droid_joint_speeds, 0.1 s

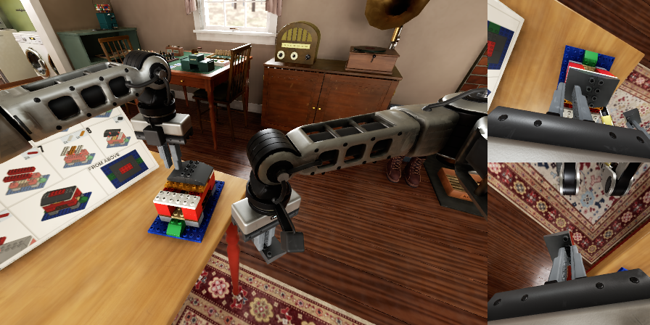R joints 89 42 -96 128 -94 85 72, 324 -122 37, 0 0 -100, -24 97 0, 9. L joints 92 9 -85 61 -90 96 25, 537 34 109, 0 0 -100, -46 -89 0, 15. Torso joints 303. Base. Camera 123 -24 408, 76 -22 -62, -28 -96 0

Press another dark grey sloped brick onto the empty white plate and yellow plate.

[0.17, -0.01, 0.17, 0.00, 0.28, 0.15, -0.67, 1.00, 0.06, 0.66, 0.09, 0.93, 0.13, 0.15, 0.51, 0.87, 0.000, 0.000, 0.000, 0.00]
